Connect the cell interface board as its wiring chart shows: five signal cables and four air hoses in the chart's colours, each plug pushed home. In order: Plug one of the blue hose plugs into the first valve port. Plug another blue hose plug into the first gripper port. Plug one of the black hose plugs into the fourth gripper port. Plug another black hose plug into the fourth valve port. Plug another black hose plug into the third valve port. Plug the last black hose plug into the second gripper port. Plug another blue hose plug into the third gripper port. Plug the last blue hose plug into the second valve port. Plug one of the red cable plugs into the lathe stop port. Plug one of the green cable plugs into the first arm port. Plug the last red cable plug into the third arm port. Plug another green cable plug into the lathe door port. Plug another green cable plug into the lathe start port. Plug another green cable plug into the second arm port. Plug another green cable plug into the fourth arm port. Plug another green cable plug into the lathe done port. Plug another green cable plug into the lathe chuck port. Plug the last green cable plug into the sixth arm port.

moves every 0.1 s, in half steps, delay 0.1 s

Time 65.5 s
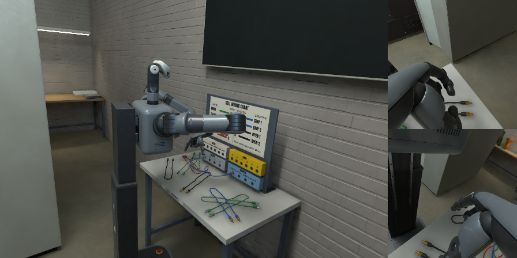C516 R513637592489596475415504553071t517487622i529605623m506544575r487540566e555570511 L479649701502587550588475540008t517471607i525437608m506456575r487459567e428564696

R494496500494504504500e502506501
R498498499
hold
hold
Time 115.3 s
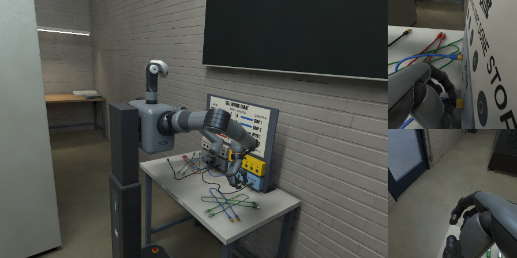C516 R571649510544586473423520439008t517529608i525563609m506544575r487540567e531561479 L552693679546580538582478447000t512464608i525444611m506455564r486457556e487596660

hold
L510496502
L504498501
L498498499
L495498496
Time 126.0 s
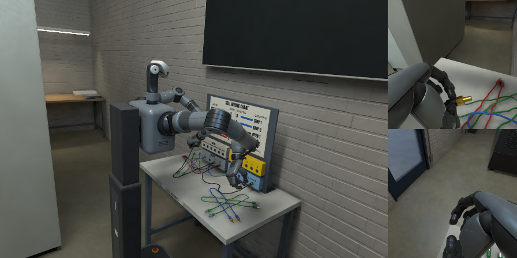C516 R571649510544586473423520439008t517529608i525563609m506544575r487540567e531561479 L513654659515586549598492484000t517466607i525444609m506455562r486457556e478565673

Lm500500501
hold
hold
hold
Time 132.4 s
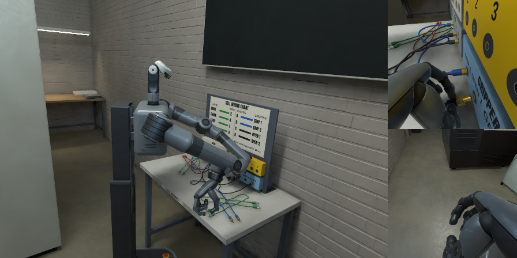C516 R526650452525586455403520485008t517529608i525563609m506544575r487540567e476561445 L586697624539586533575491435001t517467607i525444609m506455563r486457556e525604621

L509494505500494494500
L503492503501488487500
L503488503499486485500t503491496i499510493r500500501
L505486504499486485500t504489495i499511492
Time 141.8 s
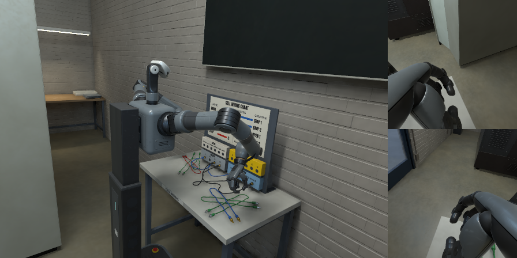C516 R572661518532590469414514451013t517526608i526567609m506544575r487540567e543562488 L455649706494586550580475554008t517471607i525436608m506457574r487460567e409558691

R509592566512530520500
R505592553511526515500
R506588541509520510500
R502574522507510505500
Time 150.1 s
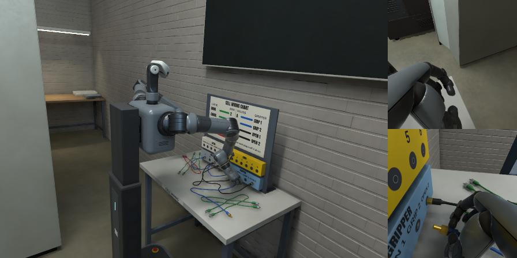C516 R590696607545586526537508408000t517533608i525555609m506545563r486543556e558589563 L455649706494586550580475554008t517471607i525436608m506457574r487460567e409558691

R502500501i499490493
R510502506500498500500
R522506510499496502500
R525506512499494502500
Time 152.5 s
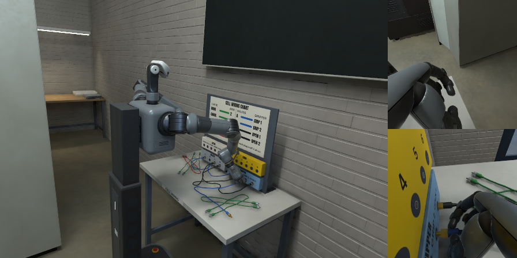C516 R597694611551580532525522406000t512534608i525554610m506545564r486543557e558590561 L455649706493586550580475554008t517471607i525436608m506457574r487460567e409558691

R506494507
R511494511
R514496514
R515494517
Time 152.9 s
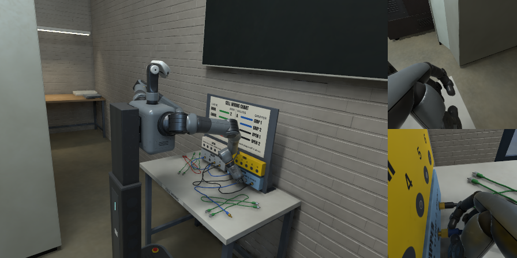C516 R598693612551580532525522406000t512535608i525554611m506545564r486543557e558590562 L455649706494586550580475554008t517471607i525436608m506457574r487460567e409558691

R514494518
R512496518
Rt509522487i498478483
R509494514
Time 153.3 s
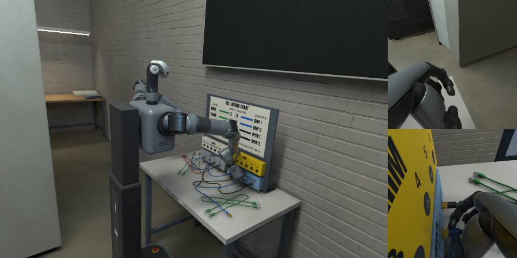C516 R599693613551580532525521406000t511535608i525555611m506545564r486543557e557591563 L455649705494586550581475554008t517471607i525436608m506457574r487460567e410558691

R509494516
L500502504
hold
R505496510
R500498504 L501502503
R498498499
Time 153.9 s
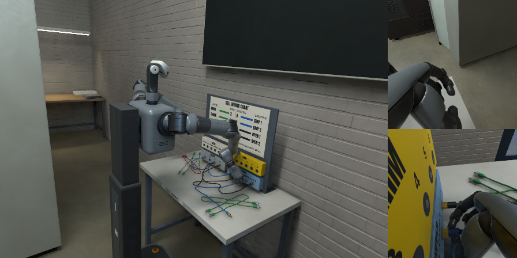C516 R599693613551580532525522406000t511536608i525555611m506545564r486543557e557591563 L455649706494586550580475554008t517471607i525436608m506457574r487460567e409558691

R495498496
L500500500
hold
R494498498 L501500498
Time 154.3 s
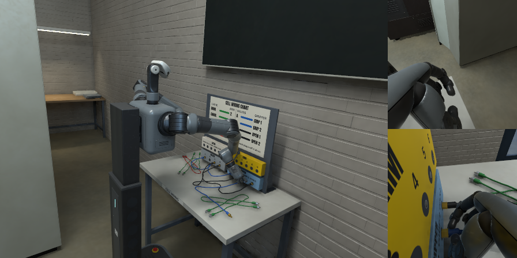C516 R599693613551579532526522406000t512535609i525555612m506545564r486543557e558591562 L455649706493587550580475554008t517471607i525436608m506457574r487460567e409558691

hold
L500500500
Rt508515492i499486489m500499503r500498502
Rt506503496i500500495m500498507r500499505 L498498499
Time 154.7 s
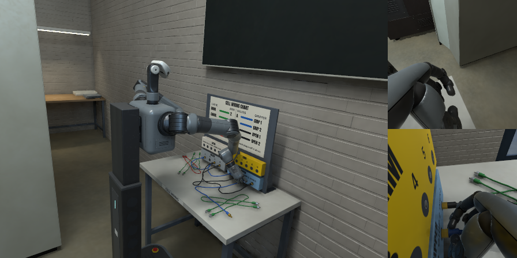C516 R599693613551579532526522406000t512535609i525554612m506545564r486543557e558590562 L456649706493587550580475554008t517471607i525436608m506457574r487460567e410558691

Rt504495499i501509498m500500507r500497507
R497498497t504494500i501509498m500500506r500499506
Rt504494500i501508499m500501505r500499507
Rt502497500i500503500m500500504r500500506 L498500499
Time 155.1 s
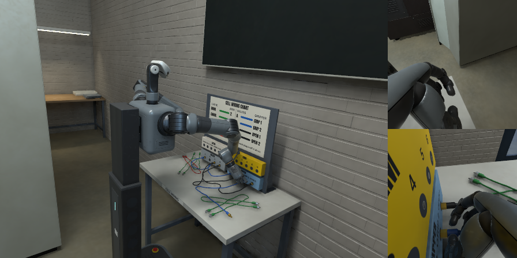C516 R599693612551579532526522406006t516530608i525563609m506544572r487540564e558590562 L455649706494587550580475554008t517471607i525436608m506457574r487460567e410558691

R499502502m500500502
Rt500501500i500499501
Ri500499500
R500498500
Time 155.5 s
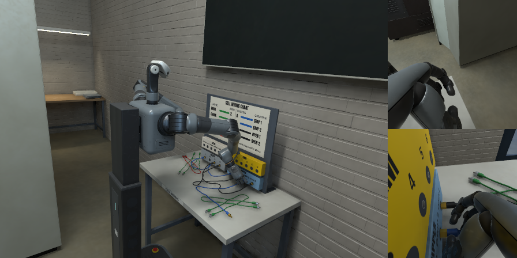C516 R599693612551579532525522406008t518529608i526564609m506544575r487540569e558591562 L455649706494587550580475554008t517471607i525436608m506457574r487460567e410558691

R500496500r500500499
R499492497e501488503
R495484496r500500498
R488472491
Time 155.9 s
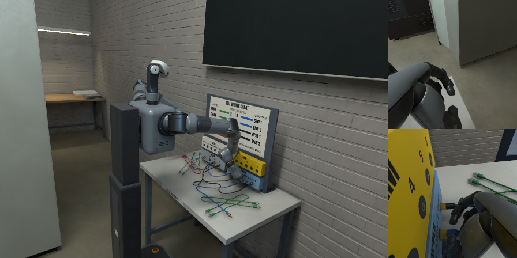C516 R599692612552579532526522406008t518529608i525564609m506544575r487540568e558589562 L455649706493586550580475554008t517471607i525436608m506457574r487460567e410558691

R477456482
R464448471r500500499
R446448456
R434452443497506501500
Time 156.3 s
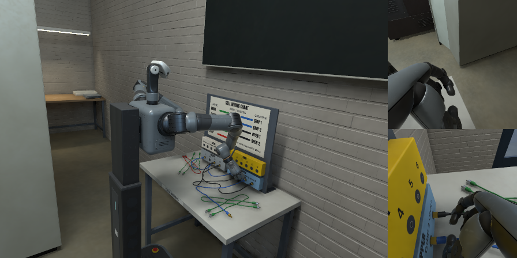C516 R592683608551579533526522406008t518530608i525564609m506544575r487540567e560581558 L455649706493587550580475554008t517471607i525436608m506457574r487460567e409558691

R435458430496518505500
R443466420495532509500
R455472416494542510500
R466478416493548512500
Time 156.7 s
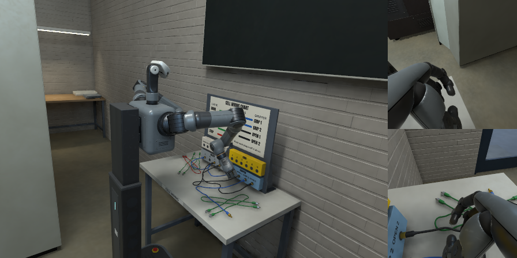C516 R578674592553582523509521403008t518530608i525564609m506544575r487540567e562572548 L455649706493587550580475554008t517471607i525436608m506457574r487460567e409558691

R470486416492550514500
R474494417494550515500
R477500416494552515500e501500447
R477506416496552516500
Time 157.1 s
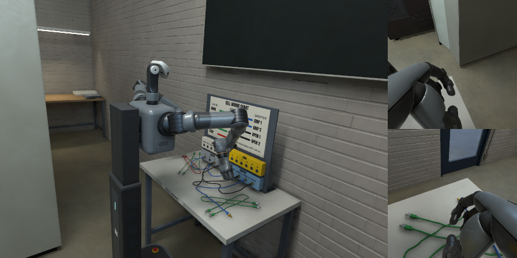C516 R572672573548588500471516406008t518530608i525564609m506544575r487540567e563571537 L455649706494587550580475554008t517471607i525436608m506457574r487460567e409558691

R477514416499552515500
R477522416499552515500
R477528416501550515500
R478534419501548515500
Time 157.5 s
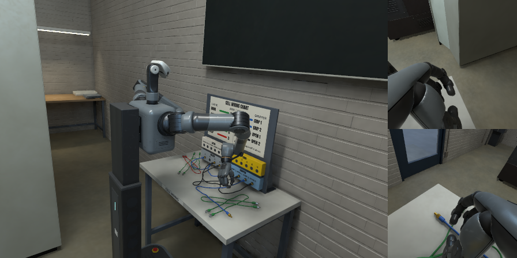C516 R566675554535592483436510424008t518530608i525564609m506544575r487540567e562572523 L455649706494587550580475554008t517471607i525436608m506457574r487460567e410558691

R479544426501544513500
R483554438502536511500
R490558464502522507500
R497550490
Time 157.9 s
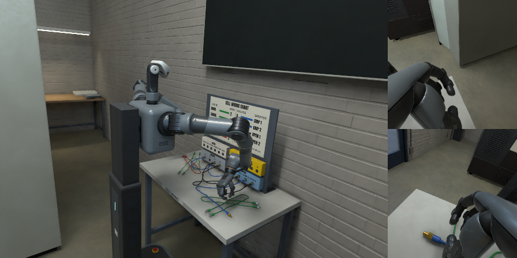C516 R561686539520595476416504447008t518530608i525564609m506544575r487540567e559577512 L455649706494586550580475554008t517471607i525436608m506457574r487460567e410558691

R499528502 L499500502
R499508502
hold
hold
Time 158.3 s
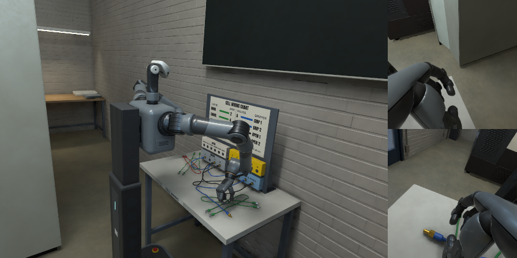C516 R561691539519595476415504448008t518530608i525564609m506544575r487540567e560581513 L455649706494587550580475554008t517471607i525436608m506457574r487460567e409558691

R506524485t499496500i500503500
R511548476500498500500
R509552478t500497500i500503500e504526517
R505546487
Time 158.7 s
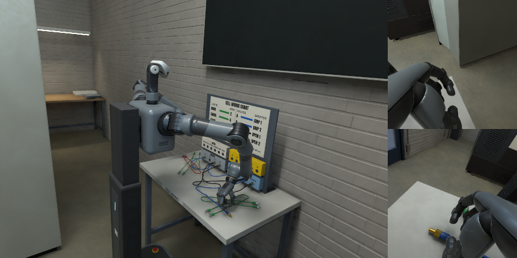C516 R562698535519595476415503447012t517526608i526566609m506544575r487540567e560584514 L455649706494586550580475554008t517471607i525436608m506457574r487460567e409558691

R502538494
R499530497
R500516500
R500506500
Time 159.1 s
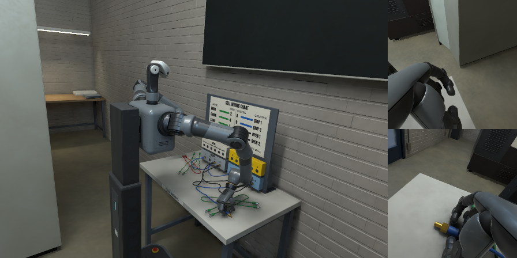C516 R563705534519595476415504447013t517526608i526567609m506544575r487540567e561589517 L455649706494587550580475554008t517471607i525436608m506457574r487460567e409558691

hold
hold
hold
hold
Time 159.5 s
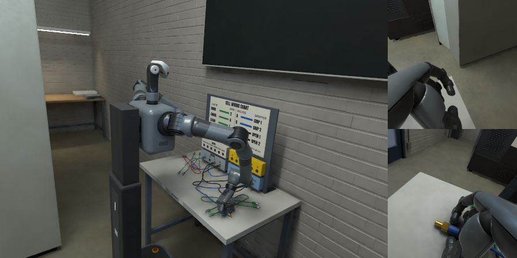C516 R563706534519595476415504447013t518526608i526567609m506544575r487540567e561589517 L455649706494586550580475554008t517471607i525436608m506457574r487460567e409558691

hold
R500498500t500503500i500497500
R500496500t500505500i500495500
Ri500495500
Ri500495500
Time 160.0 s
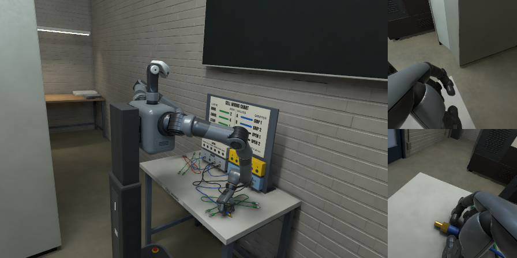C516 R563705534519595476415504447008t518529608i525564609m506544575r487540567e561589517 L455649706493586550580475554008t517471607i525436608m506457574r487460567e409558691

Ri500495500
Rt500501500i500495500
Rt500502500i500495500
Rt500499499i500499499
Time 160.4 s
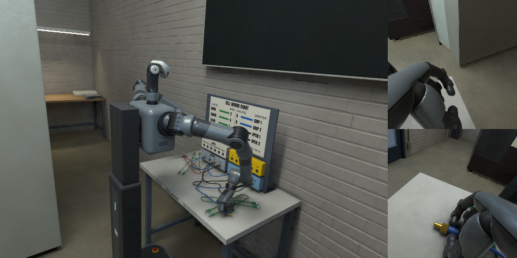C516 R563705534519595476415504447003t518531608i525558609m506544575r487540567e561589517 L455649706494586550580475554008t517471607i525436608m506457574r487460567e409558691

Rt501506497i500494496m500500498r500500499
Rt502514493i499488492m500500497r500500497
Rt503519490i499484489m500500497
Rt502516492i499487491m500500497r500500497
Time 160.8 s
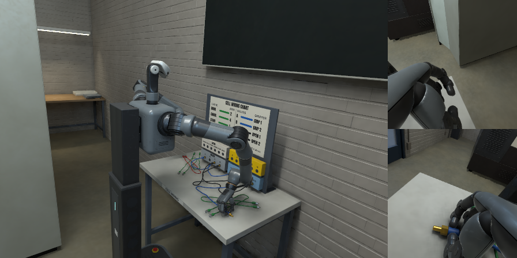C516 R563705534519595476415504447001t517532607i525555608m506544573r487540565e561589517 L455649706494586550580475554008t517471607i525436608m506457574r487460567e409558691

Rt502513494i499489494m500500497r500500497
Rt502508497i499493497m500500497r500500497
Rm500500497r500500497
Rm500500497r500500497
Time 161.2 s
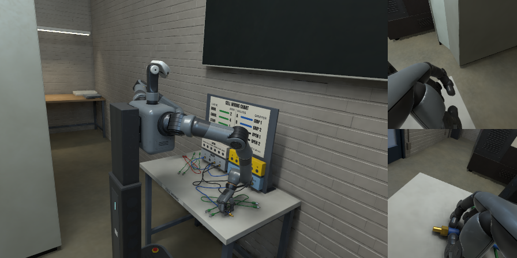C516 R563705534519595476415504447000t517533607i525555608m506544569r487540561e561589517 L455649706494587550580475554008t517471607i525436608m506457574r487460567e409558691

Rt502509496m500500497
Rm500500497r500501498
hold
R500496500
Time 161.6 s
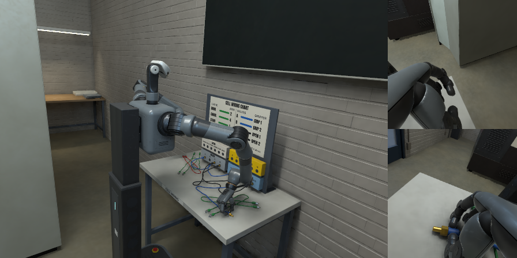C516 R563705534519595476415504447000t517533607i525555608m506544565r487541558e561589517 L455649706494587550580475554008t517471607i525436608m506457574r487460567e409558691

R500480500m500501499r500501499
R500460500
R500440500
R500426500
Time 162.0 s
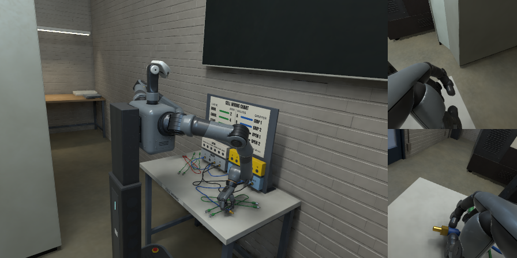C516 R563699534520595476415504447001t517533607i525555608m506545564r487542557e560586515 L455649706493586550580475554008t517471607i525436608m506457574r487460567e409558691

R499420502500498500500i499492495r500501499
R500418506498496499500t503511495i499490494
R498414516499494497500t503513494i499488493
R496412528497490497500t503515492i499487491
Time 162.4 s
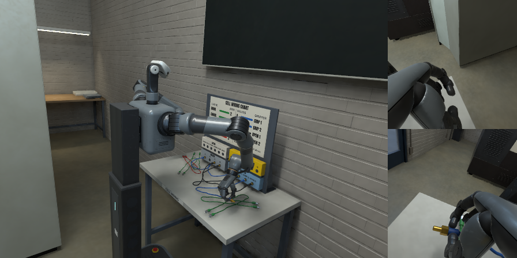C516 R562681535521595476417505445001t517533607i525555608m506545564r486543556e558575508 L455649706493586550580475554008t517471607i525436608m506457574r487460567e409558691

R492412542495486496500t504517491i499485490
R491412552493482495500t504519490i499484489e502464518
R488414564494476493500e507466533
R486420574492472493500e513472550
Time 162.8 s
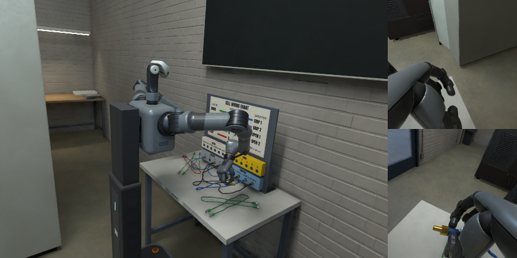C516 R561662544527593477424506435000t516533607i525555609m506545564r486543556e556567507 L455649706493586550580475554008t517471607i525436608m506457574r487460567e409558691

R484436586493468491500e519482574
R483454594494464489500e521486591
R481486600494462487500t505517491i499485490m500500499
R480512602494462487500t504514493i499487492
